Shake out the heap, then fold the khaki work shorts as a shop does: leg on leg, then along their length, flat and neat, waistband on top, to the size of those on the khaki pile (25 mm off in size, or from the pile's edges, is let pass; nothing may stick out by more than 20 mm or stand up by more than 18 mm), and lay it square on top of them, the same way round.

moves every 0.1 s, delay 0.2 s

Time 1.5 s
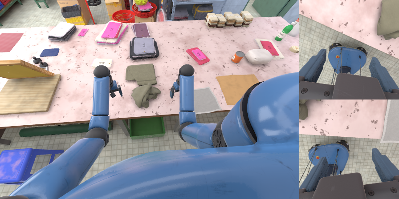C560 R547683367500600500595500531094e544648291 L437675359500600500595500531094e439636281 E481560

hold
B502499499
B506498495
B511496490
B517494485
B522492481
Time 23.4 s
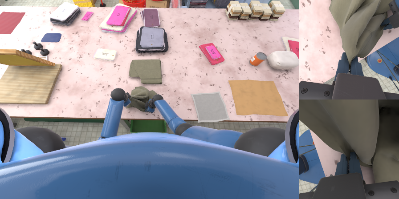C566 R490744334466594500514505599007e538647272 L456701336501597526564520425008e440651243 E500566

R505487500502500501500 L499496501501504499500
R508479500502500501495 L499493502500505498500
R510472501503500501500 L498491503501507497500
R513465502504499501500 L498489503501509496500
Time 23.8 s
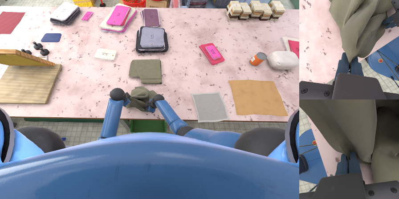C566 R492739334465594502514503599006e541649266 L456699337503596526560519422008e441651243 E500566

R514461503505499502500 L498487503501510496500
R515460503506499502500 L499485504502509496500
R516459504506500503500 L500483504502508495500
R516459505506501504500 L500482503503507494500
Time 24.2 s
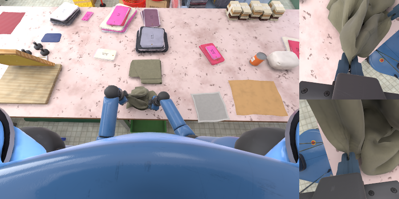C566 R498723335463592509513496599003e546651256 L455694338513595527550517415008e441651244 E500566

R516460505506501505500 L501480503505506493500
R517460506506501505500 L502479503505506493500
R518460507506501505500 L503477504505506494500
R518460507506501504500 L504476504505506494500
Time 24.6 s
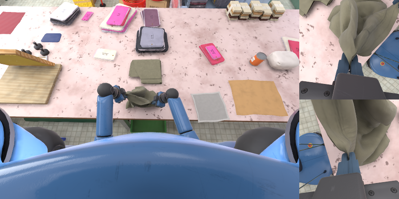C566 R505705337457588518515488598003e549651248 L455685340525592531543518412008e441651244 E500566

R517461507507501504500 L504475504505506493500
R516460507507501505500 L504474504505506493500
R515460507506501505500 L504473504505506494500
R514460507506501505500 L504472504505505494500
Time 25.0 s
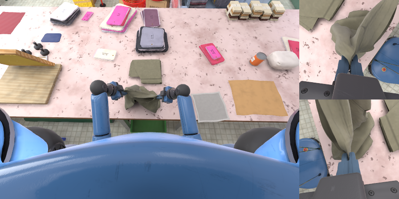C566 R513687340451583527518479596003e549651245 L457674342537586534537520409008e442651247 E500566

R513459507506501505500 L504471504505505493500
R512459507506502505500 L503470505506504493500
R511459507505503505500 L503469506506501494500
R511458507505504505500 L503468506506500494500
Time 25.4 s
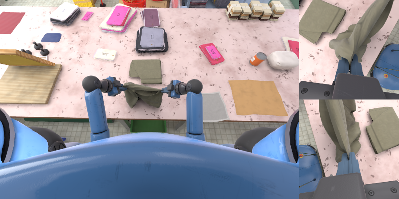C566 R519669343446576535522472594003e549651247 L459662344548579538533524409008e441651251 E500566

R511457507504505506500 L502466506506500494500
R511457507504504506500 L502464506506499494500
R511457508504504505500 L501462507506499494500
R511457508504505505500 L501461508506499494500
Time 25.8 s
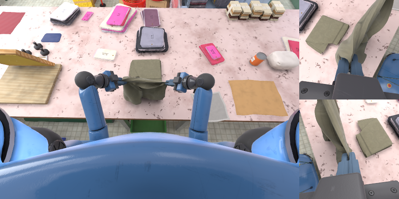C566 R523650346441569543529468590003e550651252 L461647346554571544535529411008e440651255 E500566

R511457509504505505500 L500460509507498494500
R511457509504505505500 L500459508507498494500
R511456508504505506500 L499458508506498494500
R510460508504505505500 L498461508505498495500
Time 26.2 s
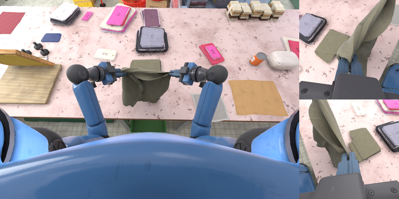C566 R526631349439561551537465586003e552650262 L463630350560562551538534414008e439650263 E500566

R509465507503505504500 L498465507505498495500
R508473506502504503500 L497473505504498496500
R507481504502504502500 L495481504503498497500
R507490502 L494489502
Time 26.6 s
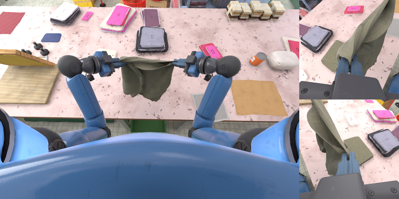C566 R527616352437554556542463583003e554648271 L465616353563554555541537416008e437648273 E500566

L494495500
hold
hold
hold
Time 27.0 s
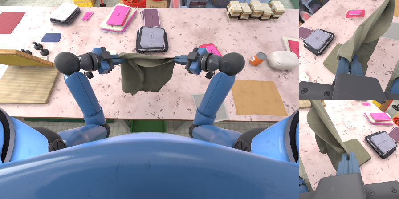C566 R527613352437553557544463582004e555647273 L465613353564553556542537417008e436647274 E500566

hold
hold
hold
hold
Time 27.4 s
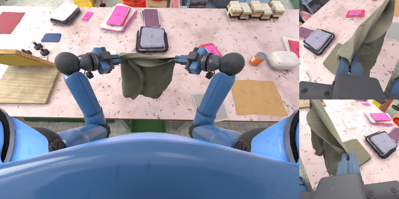C566 R527613352437553557544463582004e555647273 L465613353564553556542537417008e436647274 E500566

hold
hold
hold
hold
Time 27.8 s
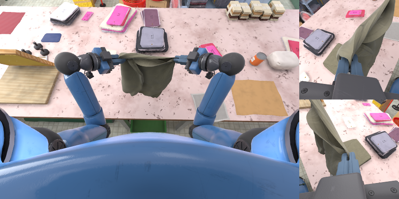C566 R527613352437553557544463582004e555647273 L465613353564553556542537417008e436647274 E500566

hold
hold
hold
hold
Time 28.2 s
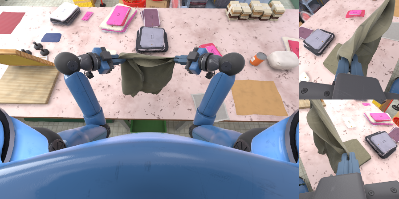C566 R527613352437553557544463582004e555647273 L465613353564553556542537417008e436647274 E500566

hold
hold
hold
hold
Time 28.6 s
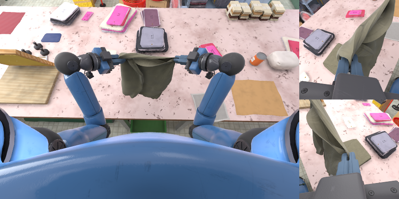C566 R527613352437553557544463582004e555647273 L465613353564553556542537417008e436647274 E500566

R504500501 L496499500
R502500501 L498499500
R501500500 L499499500
R500500500 L500499500
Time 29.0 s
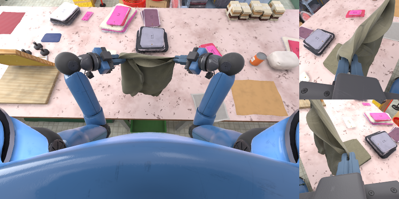C566 R527613352437553558544463582003e554647273 L466613353564553556542537417008e437647274 E500566

R498500500 L501499500
R498500500 L501500500
R499500501 L501500500
hold
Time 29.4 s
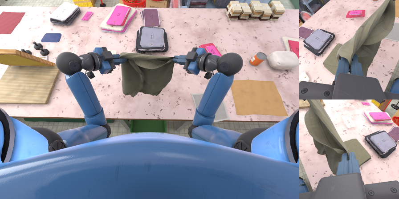C566 R526613352438553558545463581003e554647273 L467613353563553556542537417008e437647274 E500566

hold
hold
hold
hold
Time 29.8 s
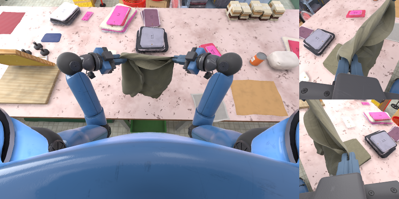C566 R526613353438553558545463581003e554647273 L467613353563553556543537417008e437647274 E500566

hold
R500499499
hold
hold
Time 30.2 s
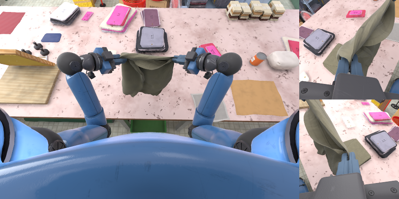C566 R526613353438553558545463581003e554647273 L467613353563553556543537417008e437647274 E500566

hold
hold
hold
hold
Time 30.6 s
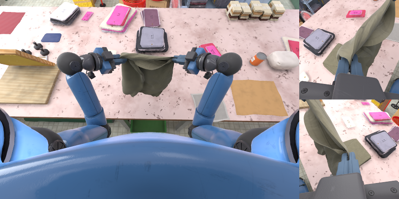C566 R526613353438553558545463581003e554647273 L467613353563553556543537417008e437647274 E500566

hold
hold
hold
hold
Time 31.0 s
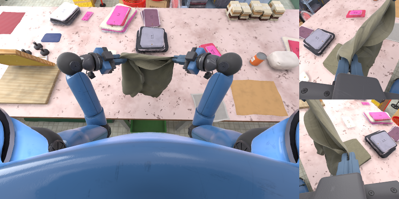C566 R526613353438553558545463581003e554647273 L467613353563553556543537417008e437647274 E500566

hold
hold
hold
hold
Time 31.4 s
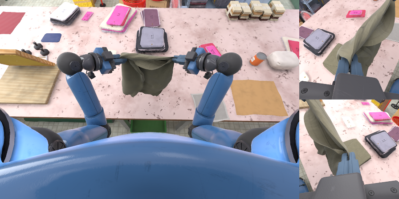C566 R526613353438553558545463581003e554647273 L467613353563553556543537417008e437647274 E500566

hold
hold
hold
hold
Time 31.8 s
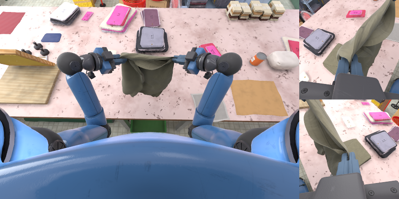C566 R526613353438553558545463581003e554647273 L467613353563553556543537417008e437647274 E500566

hold
hold
hold
hold
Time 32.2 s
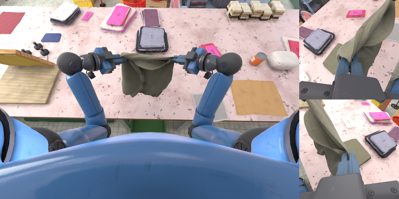C566 R526613353438553558545463581003e554647273 L467613353563553556543537417008e437647274 E500566

hold
hold
hold
hold
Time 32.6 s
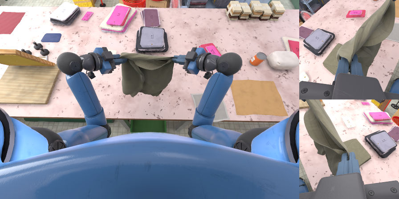C566 R526613353438553558545463581003e554647273 L467613353563553556543537417008e437647274 E500566

hold
hold
hold
R500494500500500502500 L503502499500501499500
R499488502499499503500 L507506499
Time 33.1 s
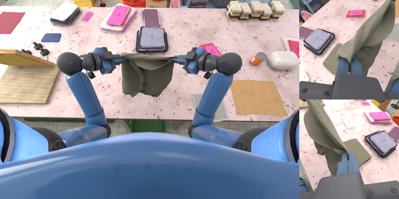C566 R526613353438553558545463581003e554647273 L467613353563553556543537417008e437647274 E500566

R499481504499498504500 L512510499499501498500
R499475505499498506500 L517514500499502497500
R498470506498498508500 L521517500499503497500
R497467506498497509500 L523519499499503497500
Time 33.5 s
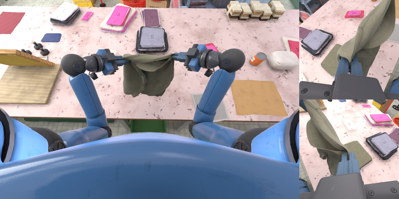C566 R525607354435550556545466583003e556645280 L471617353565552555542535416008e439648270 E500566

R498468505499497508500 L521518499498502497500
R498472504499498507500 L518515499499502497500
R498478503499499506500 L513511499499502497500
R499485502499499504500 L508508499
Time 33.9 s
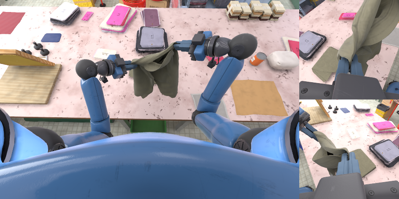C566 R524594356427544552545474585003e559639292 L480625353570551551540530414008e441650264 E500566

R499492501 L504504499
hold
R501499499501500501500
R501499499
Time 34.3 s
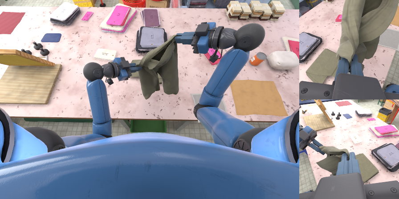C566 R524589357424541551545477586003e560637295 L484628353572549549540529413008e441650262 E500566

hold
hold
L499500500
hold
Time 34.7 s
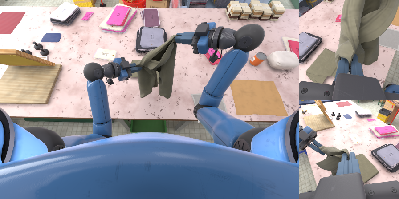C566 R524589357424541551545476586003e560637294 L484628353572549549540529413008e441650262 E500566

L499500500500500500540
L499500499500500500540
L500500499500500500540
L500500499500500501540
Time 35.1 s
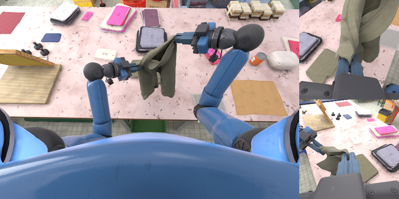C566 R524589357424541551545476586003e560637294 L484628353572549549540529413008e441650262 E500566

L499500500500500501540
L500499500500500500540
L500500499500500500526
L500500499
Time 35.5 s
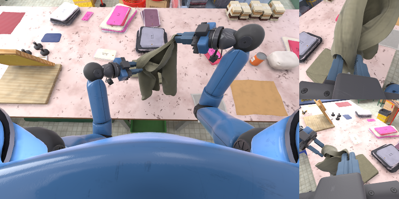C566 R524588357424540551545476586003e560637294 L484628353571550549540529413041e441650263 E500566

hold
hold
hold
hold
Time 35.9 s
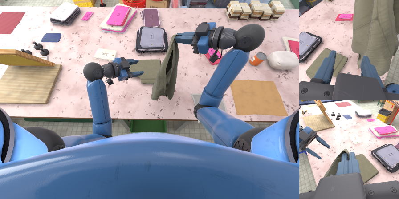C566 R524589357424541551545476586003e560637294 L484629353571550549540529413060e441650262 E500566

hold
hold
hold
L497499498500500499500
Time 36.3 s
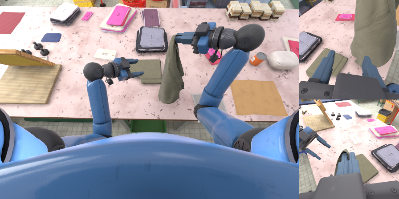C566 R524589357424541551545476586003e560637294 L484629353571550549540529413060e441650262 E500566

L492499496
L485500494499501499500
L479500491498502498500
L474500489498503497500
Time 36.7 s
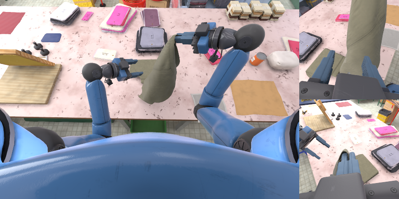C566 R524589357424541551545476586003e560637294 L481628352572549549540528413060e441650261 E500566

L472499488499503496500
L473500488499503496500
L476500488498503497500
L479502489498502498500
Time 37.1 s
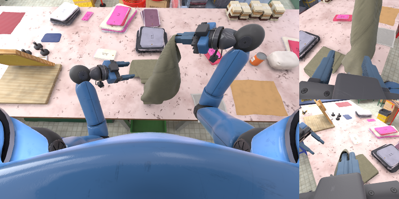C566 R524589357424541551545476586003e560637294 L470628347576547545537524410060e439650260 E500566

L481507490499501499500
L482515490
L484522490
L486526491
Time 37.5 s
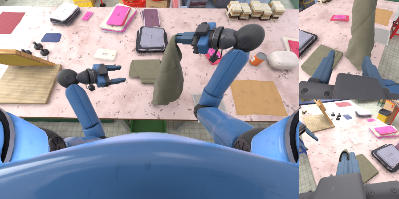C566 R524589357424541551545476586003e560637294 L460631343579545542536521409060e438651257 E500566

L489527493
L493523494
L495517496
L497510498
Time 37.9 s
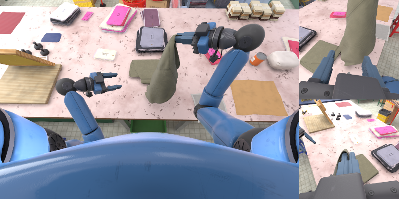C566 R524589357424541551545476586003e560637295 L455642339579545542536521409060e441651250 E500566

L499504499
hold
hold
hold
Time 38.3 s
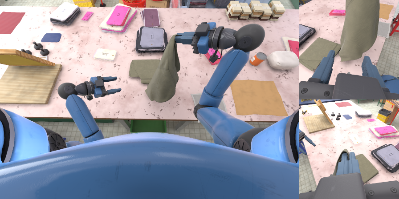C566 R524589357424541551545476586003e560637294 L453646338579545542536521409060e441651249 E500566

hold
hold
hold
hold
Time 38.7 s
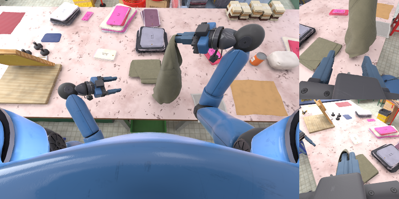C566 R524589357424541551545476586003e560637294 L453646339579545542536521409060e441651249 E500566

hold
hold
hold
hold
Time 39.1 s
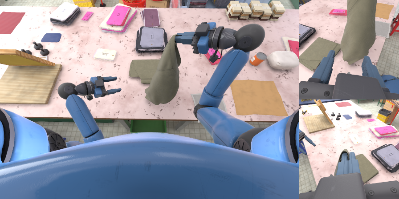C566 R524589357424541551545476586003e560637294 L453646339579545542536521409060e441651249 E500566

hold
hold
hold
hold
